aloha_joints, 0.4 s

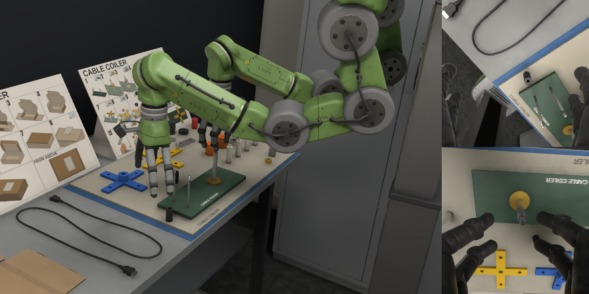R joints -31 -17 68 64 118 151 62, 424 7 146, 1 1 -100, 6 100 1, 45, tips 18 -30 146, 18 31 146, -18 31 146, -18 -31 147. L joints 15 -23 78 58 119 150 -122, 455 299 159, 0 0 -100, 71 -71 0, 126, tips 18 74 147, 18 -74 147, -18 -74 147, -18 74 147. Torso joints 779. Base. Camera -95 1259 737, 34 -85 -41, -91 -40 7
[0.266, -0.405, 1.368, 1.019, 2.071, 2.612, -2.122, 1.00, 0.018, 0.074, 0.147, 0.018, -0.074, 0.147, -0.018, -0.074, 0.147, -0.018, 0.074, 0.147, -0.537, -0.303, 1.187, 1.115, 2.053, 2.629, 1.079, 0.36, 0.018, -0.030, 0.146, 0.018, 0.031, 0.146, -0.018, 0.031, 0.146, -0.018, -0.031, 0.147, 0.779, 0.000, 0.000, 0.000]

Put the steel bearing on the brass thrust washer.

[0.265, -0.405, 1.367, 1.019, 2.071, 2.612, -2.122, 1.00, 0.018, 0.074, 0.147, 0.018, -0.074, 0.147, -0.018, -0.074, 0.147, -0.018, 0.074, 0.147, -0.323, -0.283, 1.262, 1.051, 1.940, 2.758, 1.093, 0.36, 0.019, -0.031, 0.147, 0.018, 0.032, 0.146, -0.018, 0.031, 0.146, -0.018, -0.030, 0.147, 0.779, 0.000, 0.000, 0.000]
